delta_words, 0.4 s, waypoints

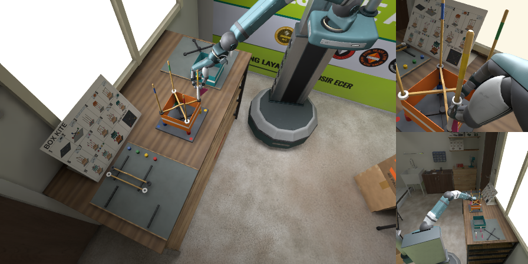R -26 845 703, -11 85 -51, -98 0 21, 1, tips 15 35 124, 16 59 125, 6 42 67. Base. Camera 1076, -3 88 48, 100 3 0

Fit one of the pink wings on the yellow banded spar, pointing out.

R down 7 tipaway 0 close 1t500503499i500497499m500500501 B500500499
